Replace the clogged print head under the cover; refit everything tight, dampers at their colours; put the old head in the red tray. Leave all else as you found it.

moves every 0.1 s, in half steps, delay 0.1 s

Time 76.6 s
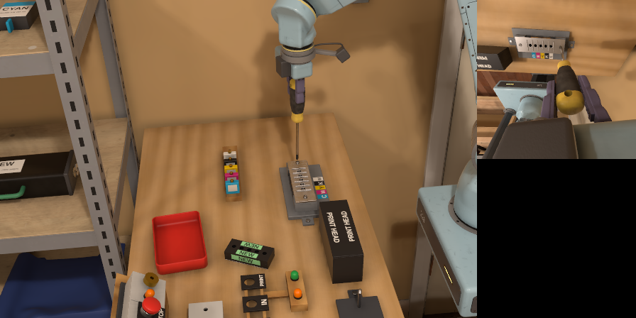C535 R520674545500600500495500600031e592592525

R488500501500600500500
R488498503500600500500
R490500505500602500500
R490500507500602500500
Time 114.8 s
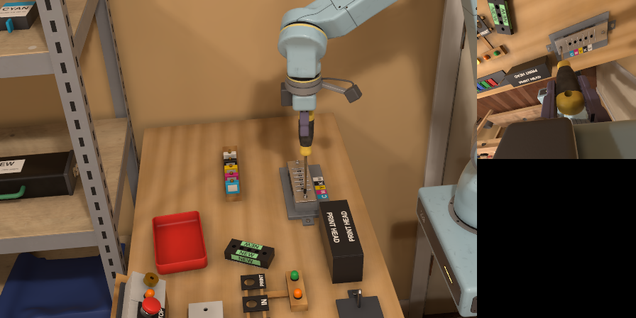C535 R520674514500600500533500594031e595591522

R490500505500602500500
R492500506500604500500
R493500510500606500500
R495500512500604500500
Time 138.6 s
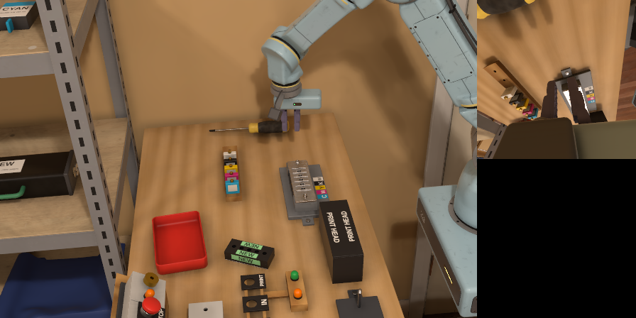C535 R516706565500600500595500470017e567603529

R511506459502602502500e499496458
R512510461502604500500
R510510463500602500500
R508510467500594500500
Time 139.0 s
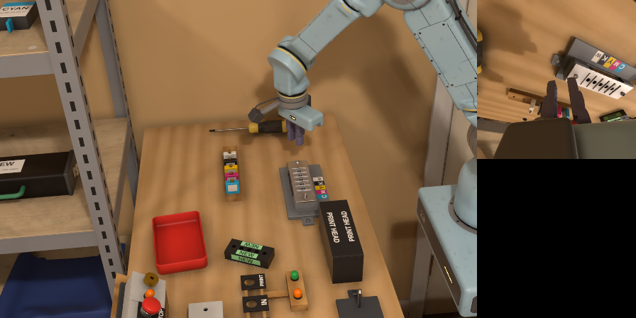C535 R518708555500600500538500407017e566603519

R508508473500578502500
R505508484500548502500
R501508492
R500506496
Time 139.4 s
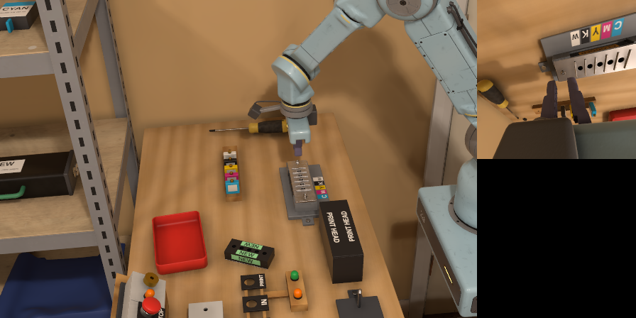C535 R519710551500600500501500400017e565603513

hold
hold
hold
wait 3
R500514500
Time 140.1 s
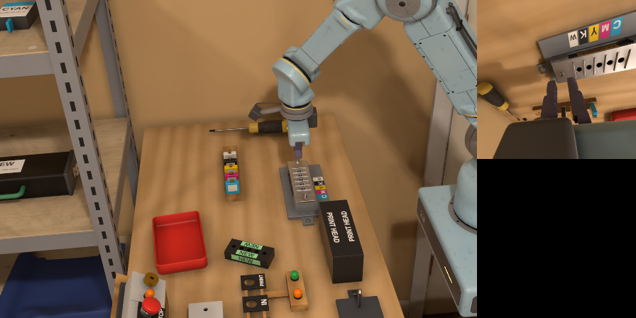C535 R520710551500600500501500400017e565603513

R500526498
R500528500
R500520500500500500497
R500512498
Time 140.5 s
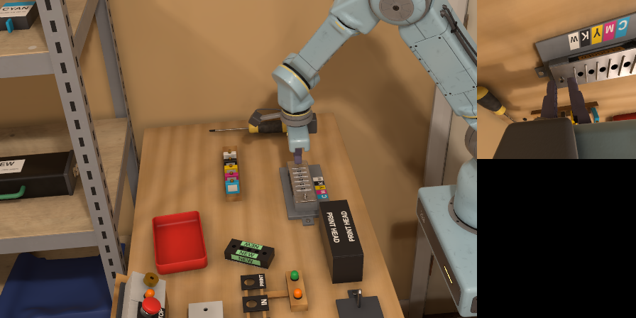C535 R519715551500600500501500400017e562606514

R500506494
R502504494
R500506498
hold
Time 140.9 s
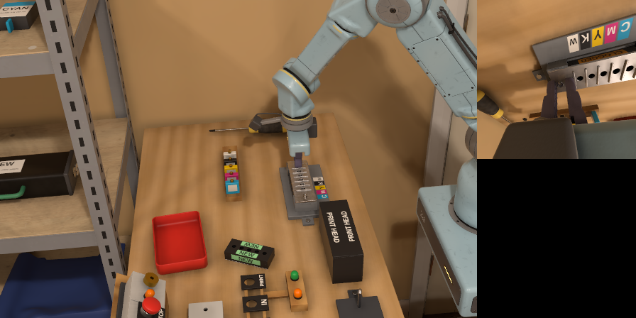C535 R520717550500600500501500400014e561606514

hold
R500502500500500500487
hold
hold
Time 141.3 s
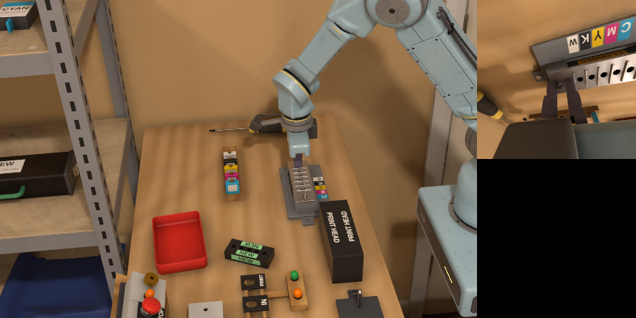C535 R519717550500600500501500400010e561606514

hold
hold
hold
hold
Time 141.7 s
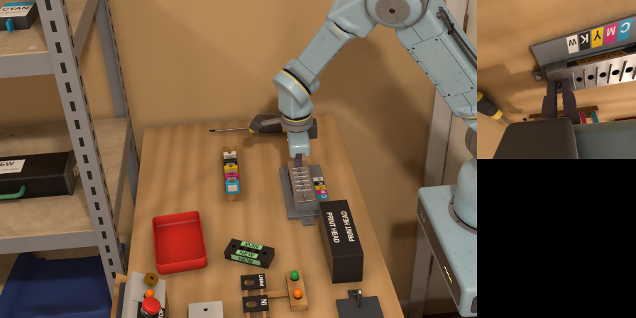C535 R519717550500600500501500400008e561606514

hold
R500500502
R500500502500492500500
R498500500500452500500
R498500500500408498500
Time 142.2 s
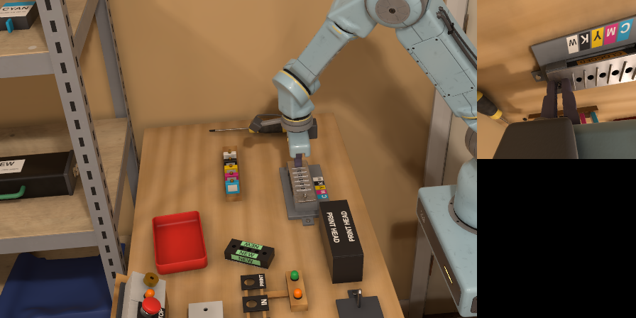C535 R519717550500600500509500400008e562606515

R496500498500388498500
R498498498500382498500
R498498496498384498500
R498498496498384498500
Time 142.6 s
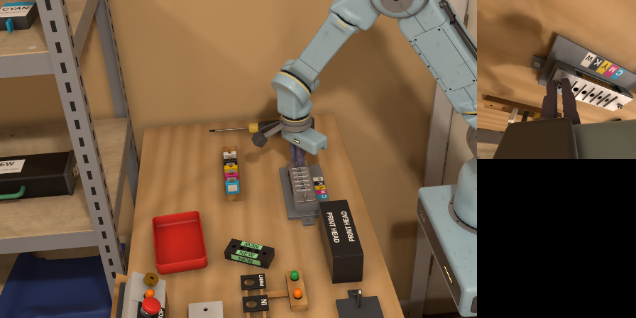C535 R519717550500600500580500440008e564604523

R500498496500384498500
R500498494500382500500
R502498494498382500500
R504498496498384498500e514498539
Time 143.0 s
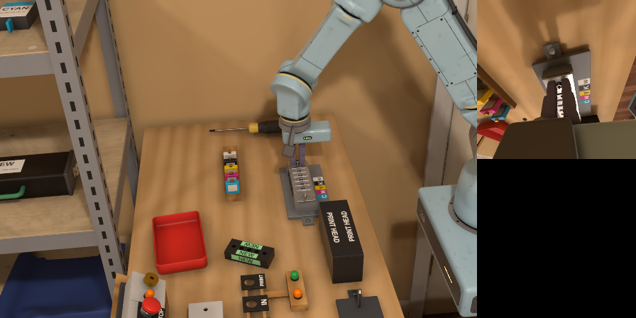C535 R518717549500600500597500523008e567603531

R504498496500382498500
R504498496500384500500
R506498496500382500500
R506498498500382498500
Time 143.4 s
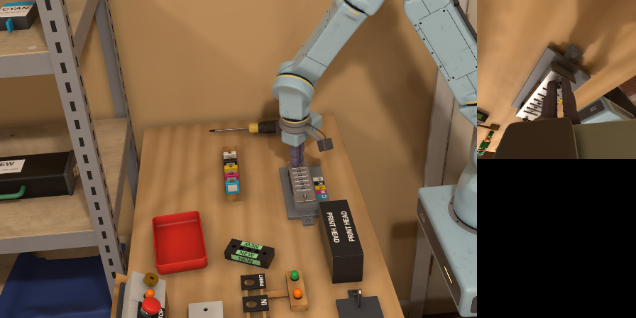C535 R519717548500600500544500590008e570603538

R506498500500382498500
R506500500498382500500
R504502500498384500500
R504502502500384500500
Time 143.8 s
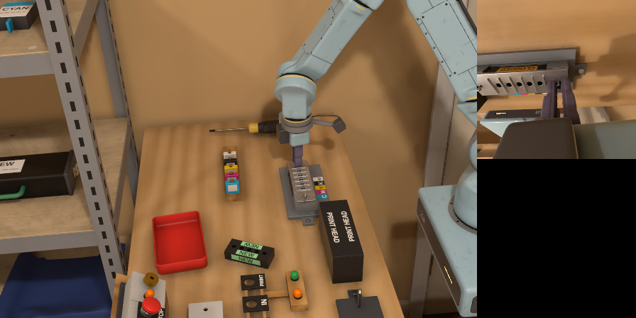C535 R520716548500600500448500585008e572604546

R504500502500384500500
R504500504500382500500
R500500504500384500500e513512545
R500500504498382500500
